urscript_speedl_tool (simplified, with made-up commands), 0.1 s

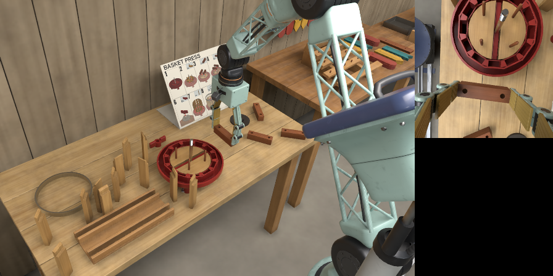R 128 940 1160, 1 100 1, -60 0 80, 111. Base. Camera 1096, 4 64 76, 100 -6 0

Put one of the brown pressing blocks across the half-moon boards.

speedl(in_tool([0.220, 0.034, -0.109, 0.00, -0.01, -0.12]), a=5)
rq_move(109)
set_base([0.000, 0.000, 0.00])
